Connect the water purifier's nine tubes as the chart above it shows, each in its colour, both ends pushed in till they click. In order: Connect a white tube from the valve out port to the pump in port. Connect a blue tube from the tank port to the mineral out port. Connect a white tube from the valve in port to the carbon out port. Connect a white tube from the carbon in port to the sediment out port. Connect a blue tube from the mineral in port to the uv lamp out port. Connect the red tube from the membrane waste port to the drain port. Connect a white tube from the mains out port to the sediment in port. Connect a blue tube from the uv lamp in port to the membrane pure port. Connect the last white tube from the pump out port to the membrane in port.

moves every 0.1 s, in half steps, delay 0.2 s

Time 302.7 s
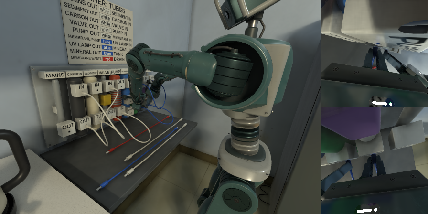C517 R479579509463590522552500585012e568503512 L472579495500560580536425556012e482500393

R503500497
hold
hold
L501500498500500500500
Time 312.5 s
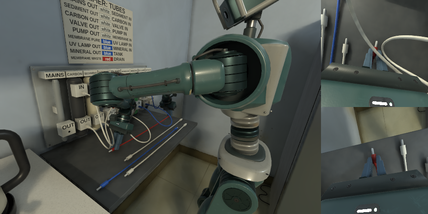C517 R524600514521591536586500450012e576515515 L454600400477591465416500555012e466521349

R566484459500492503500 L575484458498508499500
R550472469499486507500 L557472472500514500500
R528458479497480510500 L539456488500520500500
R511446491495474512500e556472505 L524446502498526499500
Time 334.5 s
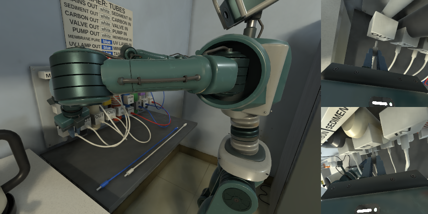C517 R434539423444582488547544577012e528505469 L414579392473589537550480584012e471509312

R490500505 L490500505
R490500505 L490500505
R490500505 L489500507
R490500505 L490502505
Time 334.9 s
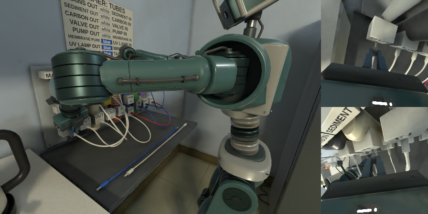C517 R432539424444582488547543577012e527505468 L413579393474589537550480584012e470509314

hold
hold
R488502508 L489504507500500503500
R483502511502500504500 L484504510
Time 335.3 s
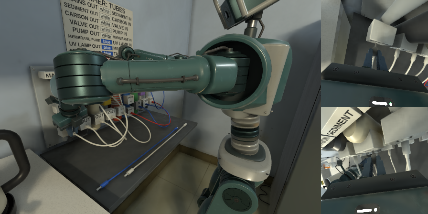C517 R431539424444582488547543577012e527505467 L412579394474589537550480584012e470509315

R481502510502502504500 L482504509500500503500
R480502512503502505500 L481504510
R474502515 L477504512503498503500
R472502518503502505500 L474504515503498505500
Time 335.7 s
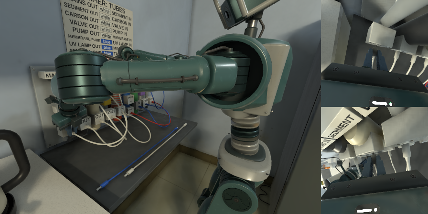C517 R430539425444582488547543577012e527505465 L410579395473589537551481584012e469510317

hold
hold
hold
R490500505499502502500 L492502504502500501500
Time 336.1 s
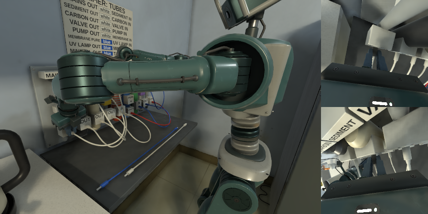C517 R429539425443582489547543577012e526505464 L409579395472589537551481584012e469510318

R501500498497500500500 L501502498501500498500
R504500498 L504502498500500497500
hold
hold
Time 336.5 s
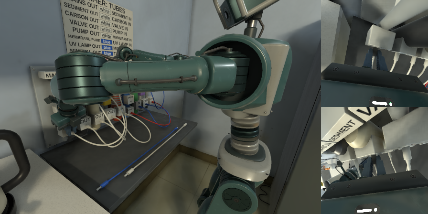C517 R429539425443582489547543577012e527504465 L409579395473589538551480584012e469510317

R503500500501500498512 L503502500500500500512
hold
hold
hold
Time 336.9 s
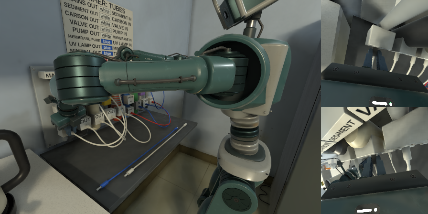C517 R429539425443581489547543577017e527505466 L409579395473589538551480584013e469510317

L498498499
R504494498 L503494497
R513488498 L509488492
R526482493498502499500 L520480483498498499500
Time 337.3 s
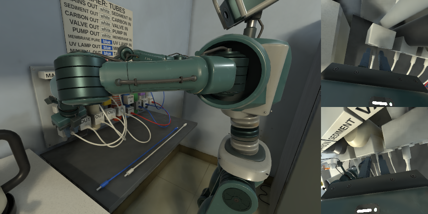C517 R429539425443582489547543577024e527504466 L410579395473589537551480584024e469510317

R542478488498504499500 L533476473498496499500
R559478477500508497500 L551478464500492500500
R574484465501512496500 L570482454498488499500
R583488455501514496500 L581488448498486499500
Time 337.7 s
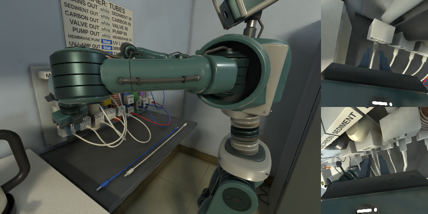C517 R435536424444582489548543576024e528503470 L414576391473589536550480585024e471508311

R589494450502516494500e503490505 L586494444496484499500
R590502458502520491500 L585498446496480499500
R589512473502522491500 L578502451497478497500
R585524498502526491500 L562508458497474497500
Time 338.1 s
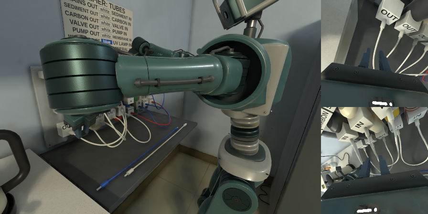C517 R452533415445584496557541571024e530499474 L430573380469589532540482590024e480507296

R584538521501528490500 L547514463494472498500
R581548540502530488500 L537518468494470498500
R581554553503532487500 L530520470494466498500
R581558556503534487500 L529520472494466498500
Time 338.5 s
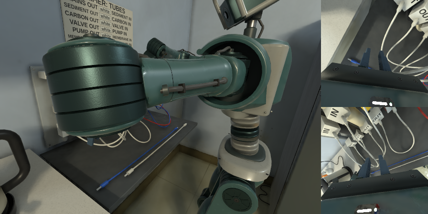C517 R471538414450587507571537560024e532499477 L444574370464590524522484596024e488507288

R581558556502534488500 L529520472494468498500
R581556556502534488500 L529520472494466498500
R581556556503534487500e524510533 L529520472496466499500
R580558554503534487500e525496532 L526518475496466499500
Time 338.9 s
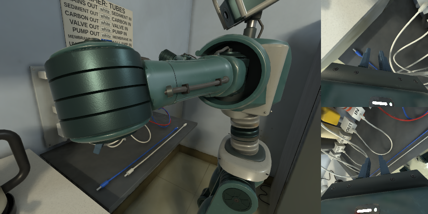C517 R489549425460590519586530541024e537504486 L451578364461591511498487599024e489508287

R574556555503534487500e527488530 L523518475494466498500e488500511
R564556554502536488500e525500529 L517520480494466498500
R554554554502536488500 L510518485493466499500
R547556556503534487500 L505518488494464498500
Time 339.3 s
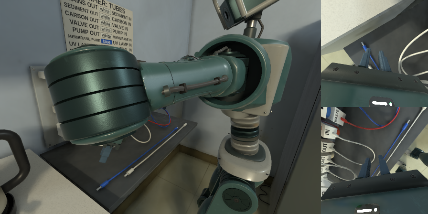C517 R506562437474592529596521518024e542504493 L457582358461592497472491595024e488509288

R540556555503534487500 L502516491496464499500
R540556555503536487500 L499516492496464499500
R539556553502536488500 L501518493494464498500
R539556553502536488500 L501518493494464498500
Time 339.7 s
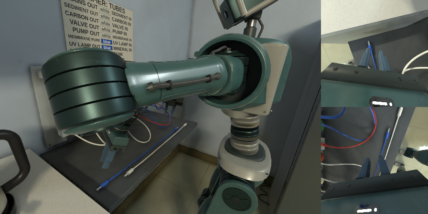C517 R517574449491593535599512492024e548509499 L458586355464592484447494585024e483510293

R537556552503534490500 L501518493493464499500
R532554543503530490500 L501524493496468499500
R526554535502528491500 L501530496496472499500
R516552521501522493500 L501536496496480499500e484506526
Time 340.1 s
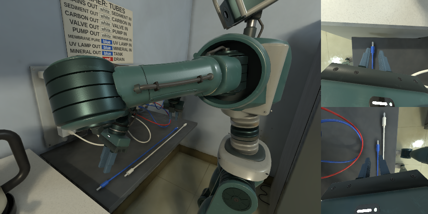C517 R525586461509592537594505466024e556516504 L458590354472591471426498567024e479512299

R509546511501514496500 L501538498497486500500e488510521
R505534504503508497500 L500530500500492500500e493510515
R500520500501504498500 L501520498500496500500e496506507
L500508500500498500500e499502502
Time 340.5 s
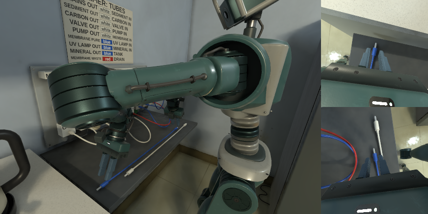C517 R529597466521591536587500450024e559523505 L458598353477591464416500554024e475515304

R500502500 Le500502500
L500500500
hold
hold
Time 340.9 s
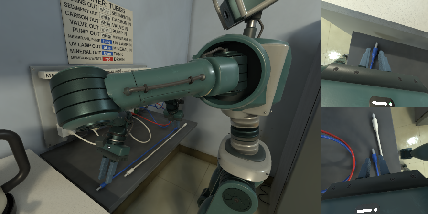C517 R529600466522591536586499449024e558524504 L458600353478591464415500552024e475515306

hold
R500502500 L499502502
R502506501502502501500 L497504503500504500500
R502510501 L499506504
R502510501500502500500 L499506504500504500500
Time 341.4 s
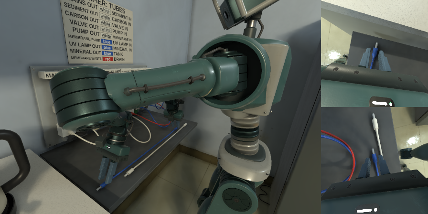C517 R529600466522591536586500449024e558524505 L458600353478591464415500552024e475516305

R500508500500500500492 L499506502
R499508502500500500500 L498506499
R500508500 L498506499
L500504500
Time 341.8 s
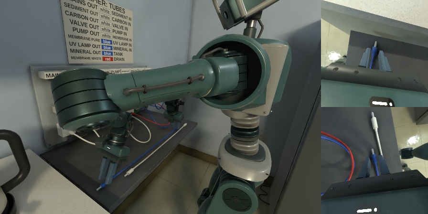C517 R530602467522591536585500448022e558525504 L458602354477591465416500555024e475516306

L500504500
R500500500
R500502500 L500504500
R500504500 L500506500
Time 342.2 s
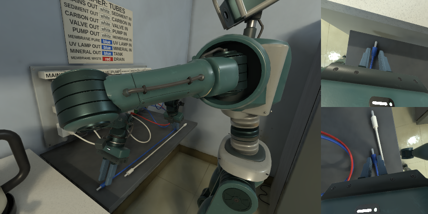C517 R530603467522591536585500448016e558526504 L458603354477591465416500555024e474517307

R500506500 L500506500
R500506500 L500506500
R500506500 L500508500
R500508500 L500508500
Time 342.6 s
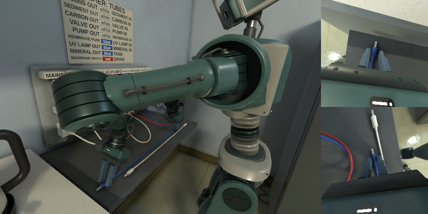C517 R530604467522591536585500448016e558526504 L458604354477591465416500555024e474517307

hold
L502502501
R500504500500500500484 L500502500500500500476
hold
